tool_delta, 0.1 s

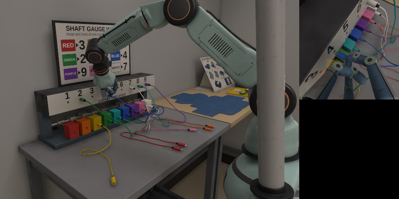R -183 269 1017, 7 83 56, 79 30 -54, 13, tips 0 28 100, 6 -1 141, -9 3 143. Base. Camera 1295, 0 27 96, 100 -1 0

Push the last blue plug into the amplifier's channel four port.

R502505496506501503487t500500500i488499493m512496493
